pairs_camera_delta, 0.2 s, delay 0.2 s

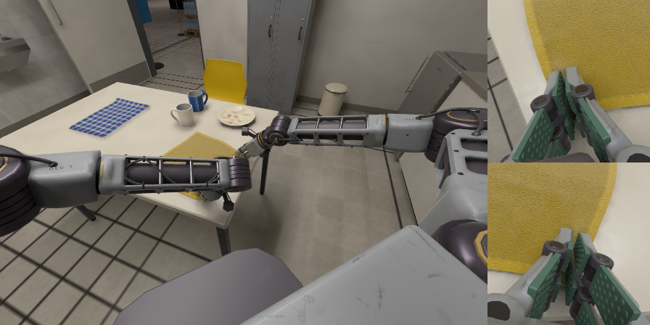R -7 -35 797, -53 28 80, 56 -59 58, 5. L -142 100 659, -53 30 79, 56 -58 59, 4. Camera 1326, 0 -71 -70

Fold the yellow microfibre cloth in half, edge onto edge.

R: position x=+4 y=-20 z=-22 rotation rx=-0.2 ry=+0.2 rz=-0.1 grip=+1 | L: position x=+3 y=-19 z=-23 rotation rx=-0.3 ry=+0.0 rz=+0.0 grip=-2
